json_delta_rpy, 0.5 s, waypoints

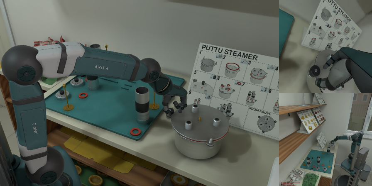R 529 20 137, 0 0 -100, 100 1 0, 20, tips 16 22 125, 15 71 126, 6 44 74. Base. Camera 60 -690 781, 35 75 -56, 90 -43 -2

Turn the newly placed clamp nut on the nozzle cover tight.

{"arm": {"position": {"x": 5.0, "y": 19.8, "z": -0.1}, "rotation": {"roll": 0.0, "pitch": 0.2, "yaw": 2.3}, "thumb": {"thumb_x": 0.2, "thumb_y": 0.9, "thumb_z": -0.4}, "index": {"index_x": -0.1, "index_y": -0.6, "index_z": 0.0}, "middle": {"middle_x": 0.1, "middle_y": 0.1, "middle_z": -0.4}}}
